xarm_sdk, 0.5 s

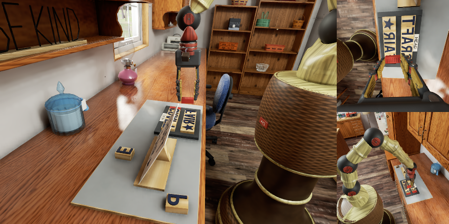R 526 -49 117, -8 2 -100, 97 -21 -8, 49. Camera 657 652 396, -7 -89 -45, -100 6 4
arm.set_servo_cartesian([525.8, -49.4, 116.8, -175.5, -0.3, 77.6])
arm.set_gripper_position(314)

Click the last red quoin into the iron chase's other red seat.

arm.set_servo_cartesian([498.9, -88.5, 75.7, -175.0, -0.1, 76.0])
arm.set_gripper_position(246)
